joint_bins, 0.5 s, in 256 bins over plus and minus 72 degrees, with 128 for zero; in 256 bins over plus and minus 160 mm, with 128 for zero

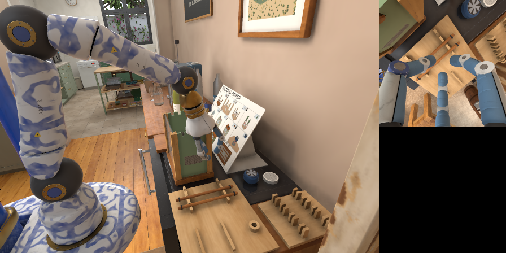R joints -8 4 -4 116 -1 45 74, 486 31 184, 27 1 -96, 34 -94 9, 26, tips 0 -21 147, 18 11 147, -18 10 146. Torso joints 536. Base. Camera 303 -471 539, 21 87 -44, 96 -27 -6

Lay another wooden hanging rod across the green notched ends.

127 134 125 146 129 97 158 47 128 128 128 128 128 128 128 128 128 128 128 128 128
